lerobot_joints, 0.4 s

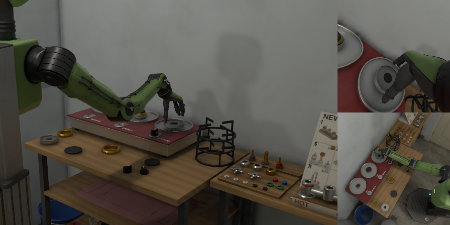R joints 46 17 59 -67 10, 713 -358 930, 4 -10 -99, 94 -34 7, 96, tips 15 -12 123, 24 103 125, 6 106 126, -10 40 66. Torso joints 726. Base. Camera -1132 -932 1559, 91 29 -30, 31 -95 2
{"j1.pos": 46.5, "j2.pos": 16.7, "j3.pos": 59.0, "j4.pos": -66.7, "j5.pos": 10.3, "grip.pos": 100, "thumb_x.pos": 15.3, "thumb_y.pos": -12.0, "thumb_z.pos": 123.1, "index_x.pos": 23.9, "index_y.pos": 102.8, "index_z.pos": 125.3, "middle_x.pos": 6.4, "middle_y.pos": 105.7, "middle_z.pos": 125.7, "ring_x.pos": -9.9, "ring_y.pos": 40.1, "ring_z.pos": 65.9, "t1.pos": 725.8, "forward.pos": 0.0, "left.pos": 0.0, "turn_left.pos": 0.0}

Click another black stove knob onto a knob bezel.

{"j1.pos": 34.0, "j2.pos": 20.2, "j3.pos": 84.7, "j4.pos": -83.4, "j5.pos": 20.9, "grip.pos": 75, "thumb_x.pos": 15.4, "thumb_y.pos": 5.2, "thumb_z.pos": 124.3, "index_x.pos": 23.8, "index_y.pos": 91.0, "index_z.pos": 124.9, "middle_x.pos": 6.4, "middle_y.pos": 87.4, "middle_z.pos": 124.9, "ring_x.pos": -9.9, "ring_y.pos": 40.1, "ring_z.pos": 65.3, "t1.pos": 725.8, "forward.pos": 0.0, "left.pos": 0.0, "turn_left.pos": 0.0}
